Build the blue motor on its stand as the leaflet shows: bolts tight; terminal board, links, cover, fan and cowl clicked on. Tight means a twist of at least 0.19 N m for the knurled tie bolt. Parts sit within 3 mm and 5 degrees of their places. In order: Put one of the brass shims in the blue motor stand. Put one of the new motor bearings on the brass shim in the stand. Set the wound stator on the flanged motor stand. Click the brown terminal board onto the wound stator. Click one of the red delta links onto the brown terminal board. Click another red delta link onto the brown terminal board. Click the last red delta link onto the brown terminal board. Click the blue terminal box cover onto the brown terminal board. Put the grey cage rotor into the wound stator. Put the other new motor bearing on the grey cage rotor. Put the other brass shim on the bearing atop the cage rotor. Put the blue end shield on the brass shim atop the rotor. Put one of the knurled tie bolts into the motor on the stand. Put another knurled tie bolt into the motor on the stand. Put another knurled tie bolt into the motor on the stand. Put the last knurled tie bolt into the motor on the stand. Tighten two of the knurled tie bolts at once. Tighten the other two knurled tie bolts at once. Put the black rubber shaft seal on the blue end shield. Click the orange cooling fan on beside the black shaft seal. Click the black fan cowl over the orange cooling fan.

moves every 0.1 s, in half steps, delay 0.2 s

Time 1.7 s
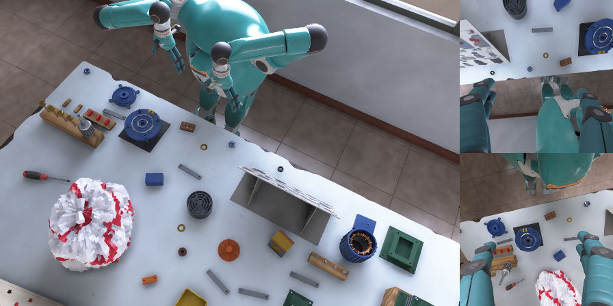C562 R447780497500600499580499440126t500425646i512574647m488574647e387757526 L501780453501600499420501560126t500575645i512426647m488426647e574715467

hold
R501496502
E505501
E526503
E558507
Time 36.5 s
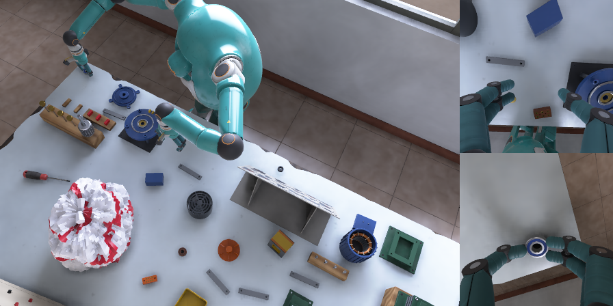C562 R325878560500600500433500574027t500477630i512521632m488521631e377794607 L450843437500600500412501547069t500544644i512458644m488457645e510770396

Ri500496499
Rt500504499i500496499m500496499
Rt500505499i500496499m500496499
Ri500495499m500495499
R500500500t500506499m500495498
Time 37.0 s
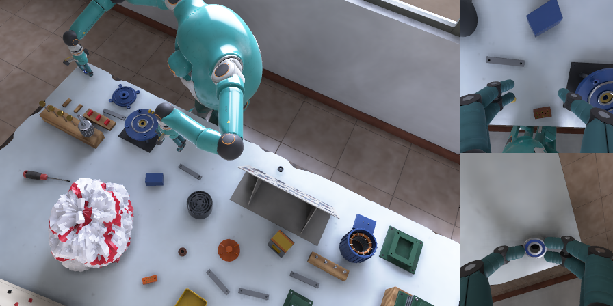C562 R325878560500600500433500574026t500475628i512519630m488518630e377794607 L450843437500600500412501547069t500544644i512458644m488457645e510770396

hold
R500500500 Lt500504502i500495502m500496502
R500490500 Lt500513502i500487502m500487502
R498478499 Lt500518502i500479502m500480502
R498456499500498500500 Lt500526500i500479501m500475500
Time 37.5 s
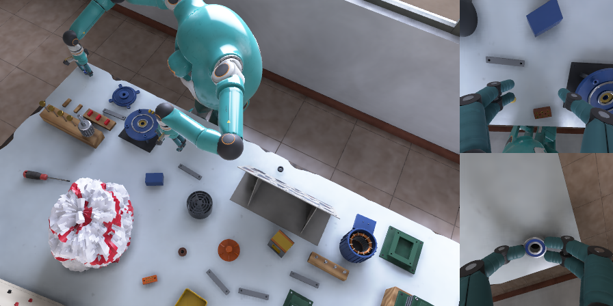C562 R325878560500600500433500574026t500476629i512519631m488518631e377794607 L450843437500600500412501547070t500544644i512457645m488457645e510770396

R500436500500496500500 Lt500520500i500483501m500480500
R501414498500494500500 Li500487500
R507400490500494500500 Lt500506500m500495500
R530406469500492500500 Lt500502500
R554424445501490498500
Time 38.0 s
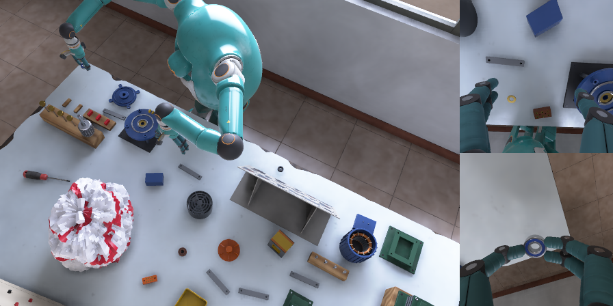C562 R325863559500600500431500572026t500476630i512519631m488518631e377786610 L450843437500600500412501547126t500573646i512430647m488427647e510770396

R572456430501490498500
R581480421498492499500
R584494416498492499500e488498468
R584498416501492498500e485500456
R586500417501492498500
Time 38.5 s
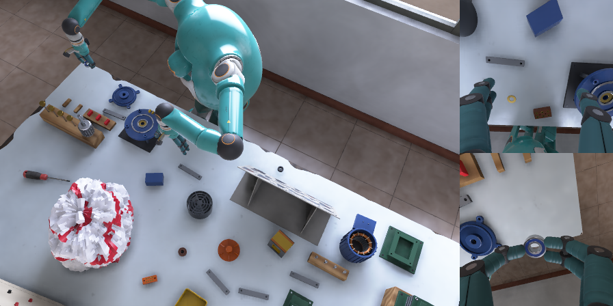C562 R340847544500600500425500567026t500475630i512519631m488518631e376779609 L450843437501600500412501547126t500575646i512426647m488426647e510770396

R584498416498492499500
R584502416498492499500
R586500417498492499500
R583498418498492499500
R583500418498492499500
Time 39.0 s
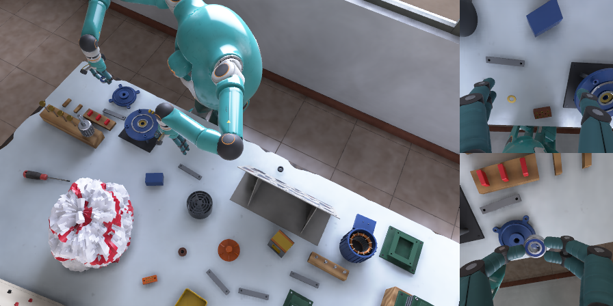C562 R363847521500600500420500561026t500475630i512519631m488518631e372781595 L450843437500600500412501547126t500575646i512426647m488426647e510770395

R586500417500492500500
R586500417500492500500e508504402
R584500416498492499500
R584500416498492499500
R583502418500492500500
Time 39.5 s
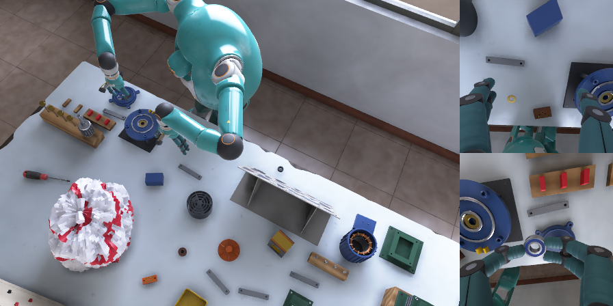C562 R387846497500600499416500554026t500475630i512519631m488518631e372784571 L450843437501600500412501547126t500575646i512426647m488426647e510770396

R578506422500494500500
R563518438498494499500
R543528457498494499500
R523532478498496499500
R508528493
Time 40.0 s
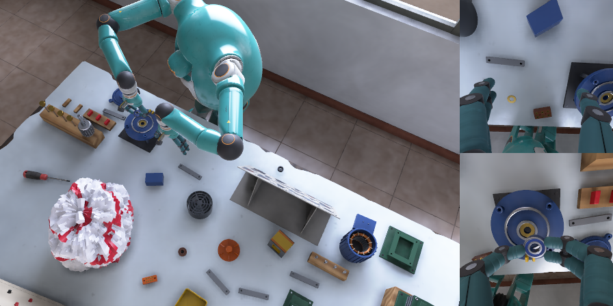C562 R408848476501600499413501548026t500475630i512519631m488518631e379787545 L450843437500600500412501547126t500575646i512426647m488426647e510770396

hold
hold
R497500501499500502500
hold
R500500500
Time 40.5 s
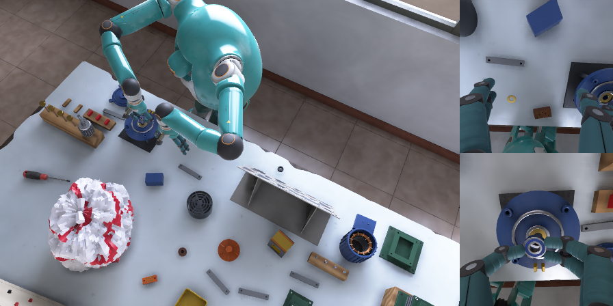C562 R411854473501600499412501547026t500475630i512519631m488518631e381790542 L450843437500600500412501547126t500575646i512426647m488426647e510770396

R500500500
R498510504496500498500
R494522506496500495500
R495526504
R497524501498500499500
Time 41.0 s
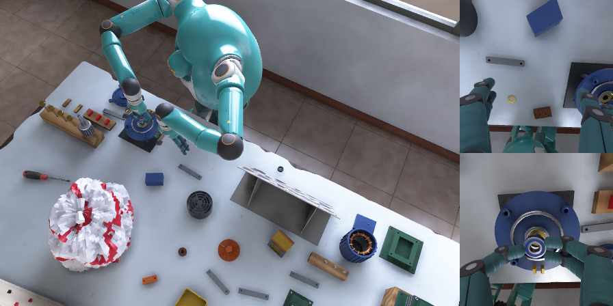C562 R410856473501600497412503547026t500475630i512519631m488518631e381791543 L450843437500600500412501547126t500575646i512426647m488426647e510770396

R500516500
hold
hold
hold
hold
R498500499
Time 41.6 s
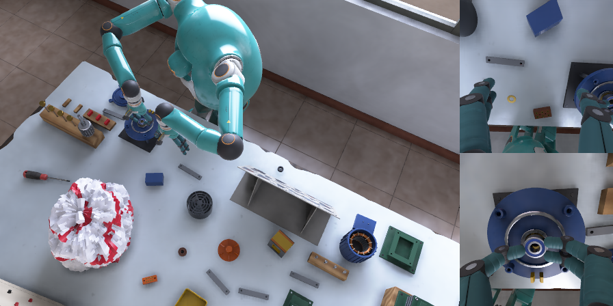C562 R410860474502600496412504547026t500475630i512519631m488518631e381794545 L450843437500600500412501547126t500575646i512426647m488426647e510770395

R498502499
R500508500
R500510500
R500506500
R500506500
hold
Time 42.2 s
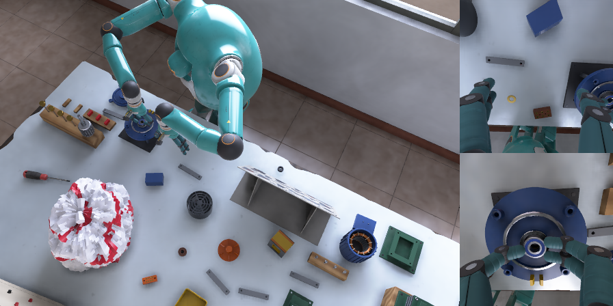C562 R410861474502600496412504547026t500475630i512518631m488518630e381794545 L450843437500600500412501547126t500575646i512426647m488426647e510770396

R498506499t500506496i500495497m500496499
R500500500
hold
hold
hold
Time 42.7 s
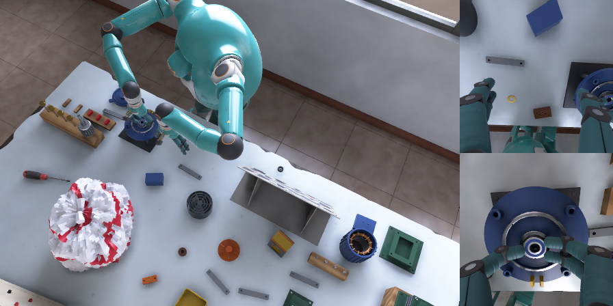C562 R410862474502600496412504547026t500475629i512519631m488518631e381795545 L450843437501600500412501547126t500575646i512426647m488426647e510770396

hold
hold
R498498499t500504498i500497498m500497499
Rt500501500i500499500m500499500
Rt500499500i500501500m500501500
R499498502t500497500i500503500m500503500
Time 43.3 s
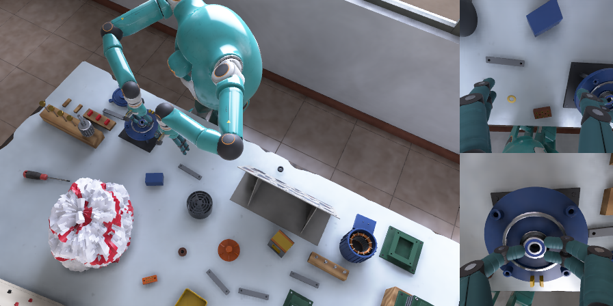C562 R410862474502600496412504547026t500475629i512519631m488518631e381795545 L450843437500600500412501547126t500575646i512426647m488426647e510770396

Rt500496500i500505500m500505500
R500498500t500496500i500507500m500507500
Rt500499500i500505500
Rt500501500
Rt500502500 L500498500
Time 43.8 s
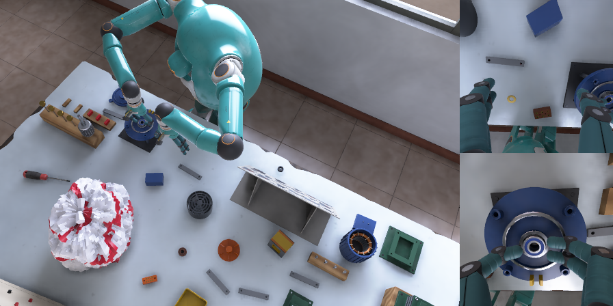C562 R409861474502600496412504547035t500471629i512524631m488523631e381795545 L450843437500600500412501547126t500575646i512426647m488426647e510770396

R500490500 L500490500
R500476500t500498501i500503500m500503500 L500480500
R499454502t500492504i500512507m500512507 L500462500
R498438508502504501500t500488511i500519515m500519515 L500442500
R489428533502508501500t500478515i500517513m500517513 L500420500
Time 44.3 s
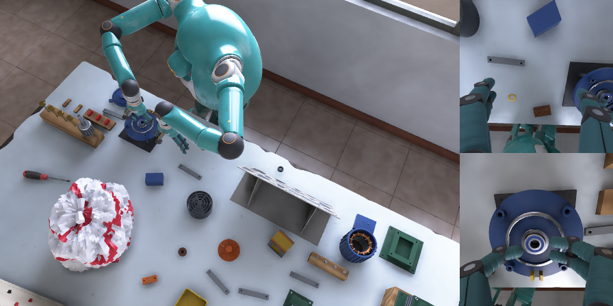C562 R410857474502600496412504547038t500472630i512527631m488527631e380793545 L450839437500600500412500547126t500575646i512426647m488426647e510769396

R480428562502510501500 L500406500
R473432583502512501500i500507503m500507503 L500400500
R472440594503512499500i500505502 L500402500
R473444597503512499500m500504501 L500414500500500500500
R473446597503510499500 L500432500
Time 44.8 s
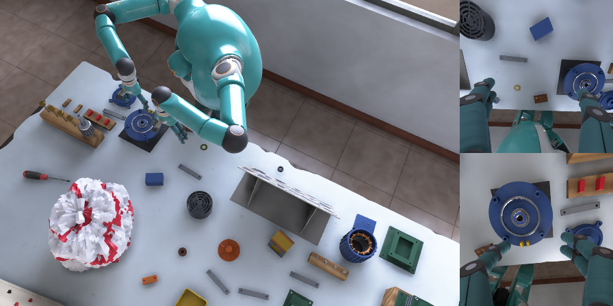C562 R405838489501600496416502554082t500449646i512548646m488548646e375782556 L450815437500600500412500547126t500575646i512426647m488426647e513760397

R470448598503510499500 L500456500
R470448598503512499500 L500474500
R470448598504512500500 L500488500e502490501
R472446598504510500500
R472446598503510499500
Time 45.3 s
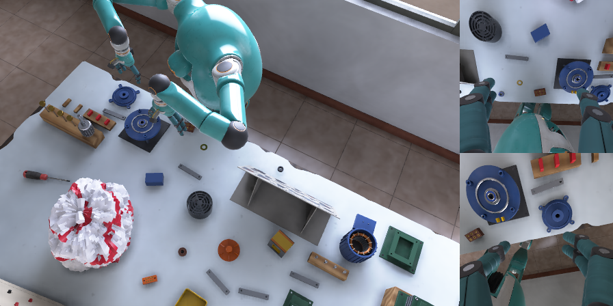C562 R397823516500600497422502563084t500449645i512550647m488550646e371773584 L450801437500600500412500547126t500575646i512426647m488426647e513756398

R471446596503512499500 L500500500
R472448594503510499500
R471450591503510499500e553462596
R475458580503510499500e553466583
R481464565502508501500
